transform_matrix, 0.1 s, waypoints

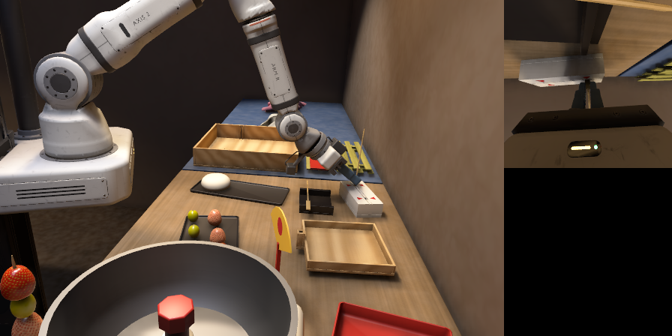R 717 -105 55, 76 -14 -63, 18 98 0, 8. Camera 222 -904 411, 25 90 -35, 97 -26 3
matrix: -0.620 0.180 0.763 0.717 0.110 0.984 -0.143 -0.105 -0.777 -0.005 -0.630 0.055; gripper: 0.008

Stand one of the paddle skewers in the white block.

matrix: -0.621 0.171 0.765 0.717 0.107 0.985 -0.133 -0.105 -0.776 0.000 -0.631 0.055; gripper: 0.026
